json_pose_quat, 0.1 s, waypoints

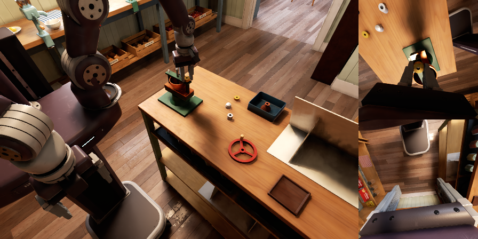R 286 -9 265, 0 0 -100, 0 100 0, 94. L 111 545 176, 0 1 -100, -57 -82 -1, 26. Base. Camera 579 22 693, -48 46 -75, 75 66 -7
{"right": {"position": [0.286, -0.009, 0.265], "rotation": [0.001, 0.000, -1.000, 0.001], "gripper": 0.094}, "left": {"position": [0.111, 0.545, 0.176], "rotation": [0.004, -0.954, 0.300, 0.002], "gripper": 0.026}, "base": [0.000, 0.000, 0.000]}

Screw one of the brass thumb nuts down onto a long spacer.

{"right": {"rotation": [0.000, 0.000, -1.000, 0.000]}, "left": {"position": [0.111, 0.544, 0.176], "rotation": [0.002, -0.900, 0.436, 0.005], "gripper": 0.000}, "base": [0.000, 0.000, -0.001]}
